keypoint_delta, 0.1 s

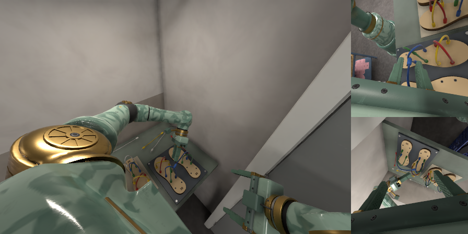R 174 401 136, -31 76 57, -37 46 -81, 100. L -3 552 342, -25 75 -62, -33 54 78, 26. Base. Head 46 39. Camera 706, 0 63 78, 100 0 0

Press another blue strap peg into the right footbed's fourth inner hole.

R500500500 L499501500501500500502500500
